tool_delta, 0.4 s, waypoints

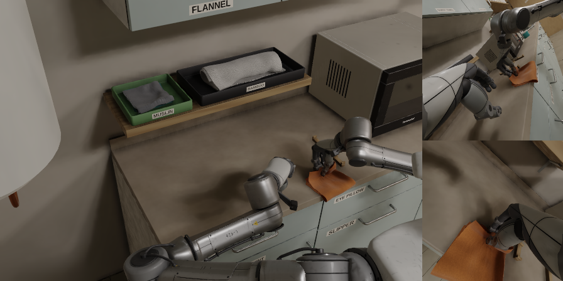R 366 972 1104, 5 100 -7, -54 8 84, 0, tips 17 42 135, 25 59 136, 6 58 135, -11 58 132. L 212 894 964, 16 88 45, -42 47 -78, 45, tips 14 -20 134, 25 -81 135, 7 -81 135, -11 -82 131. Base. Camera 996, 0 61 80, 100 1 0

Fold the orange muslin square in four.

R501506498483500500508t500496499i499504499m501506500r500505500 L500500500500500500501t500500500i500500500m500500499r500500500 B500500500
